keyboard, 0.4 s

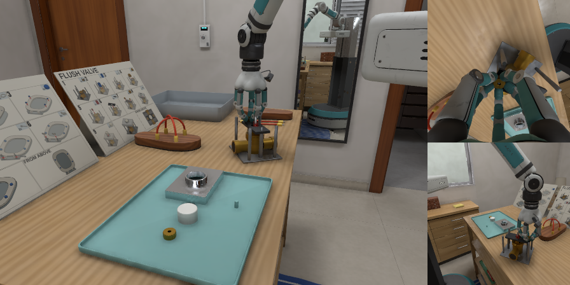R 117 259 950, 0 100 0, -22 0 -98, 20, tips 0 -17 147, 16 -5 147, 10 15 147, -11 15 147, -16 -5 147. Base. Camera 372, 0 35 94, 100 1 0

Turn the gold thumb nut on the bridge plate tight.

> f3 e13 x16 thumb 0 3 -2 index -3 0 -3 middle -2 -3 -3 ring 3 -3 -3 little 4 1 -3
